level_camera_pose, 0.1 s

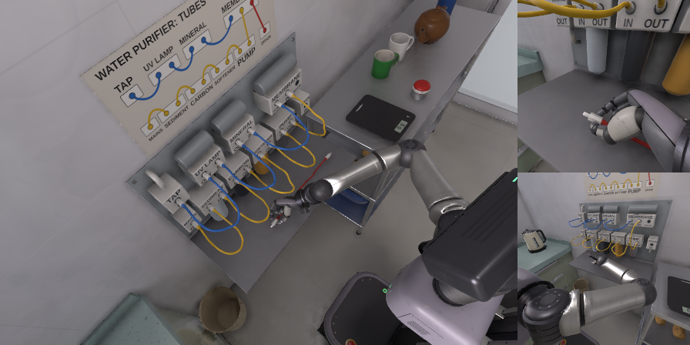R -79 950 375, -43 71 -56, -80 0 60, 5, tips 14 27 102, 14 52 104, 6 37 55, -9 34 50. Base. Camera 1786, -13 85 51, 99 15 0
R480738344457571444420500560005t500500500i500500500m500500500r500500500 B500500500

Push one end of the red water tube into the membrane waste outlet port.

R480738344457571444420500560004t500501500i500499500
